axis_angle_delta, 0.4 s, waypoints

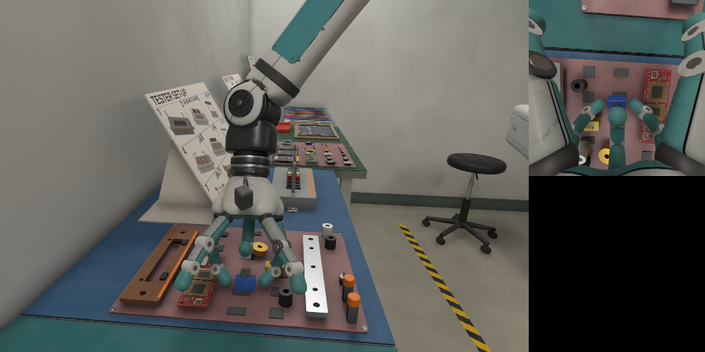R 543 349 21, -13 37 -92, 83 -47 -31, 96, tips 0 -119 127, 110 -36 130, 17 23 147, 13 -17 93, -27 -8 146. Camera 358 720 322, 37 -87 -32, -92 -40 2

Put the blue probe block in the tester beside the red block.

position: 0.0 0.0 0.0; rotation: 0.10 -0.99 0.02 0.1; gripper: 9.2; thumb: 0.0 0.0 0.0; index: 0.2 0.0 -0.1; middle: -0.4 -0.5 0.0; ring: 0.0 0.0 0.0; little: 0.6 0.2 0.1
